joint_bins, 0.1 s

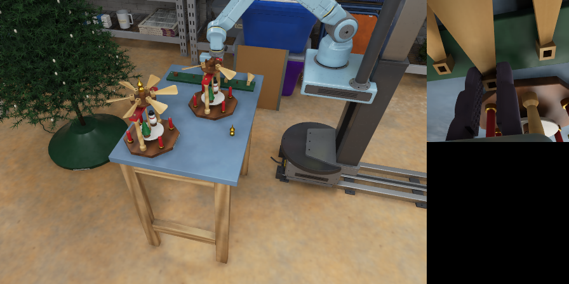R joints -21 49 3 90 -11 46 -83, 588 227 820, 0 5 -100, -100 -5 0, 14. Torso joints 489. Base. Camera 261 1422 1580, 20 -68 -71, -96 -27 -2

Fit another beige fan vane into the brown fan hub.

128 125 131 120 120 143 116 1 128 128 128 128
